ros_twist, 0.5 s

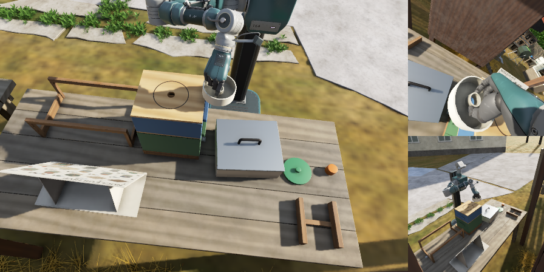R 547 -177 364, 0 0 -100, 98 -21 0, 17, tips 15 25 124, 15 68 125, 7 45 63, -10 43 56, -22 42 50. Base. Camera 1141 -216 1052, -50 0 -87, -9 99 5

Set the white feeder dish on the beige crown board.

twist: {linear: {x: 0.012, y: -0.270, z: 0.031}, angular: {x: 0.00, y: 0.00, z: -0.48}}
gripper: {position: 0.002}
thumb: {thumb_x: 0.000, thumb_y: 0.000, thumb_z: 0.000}
index: {index_x: 0.000, index_y: 0.000, index_z: 0.000}
middle: {middle_x: 0.000, middle_y: 0.000, middle_z: 0.000}
ring: {ring_x: 0.000, ring_y: 0.000, ring_z: 0.000}
little: {little_x: 0.000, little_y: 0.000, little_z: 0.000}
cmd_vel: {linear: {x: 0.000, y: 0.000}, angular: {z: 0.000}}
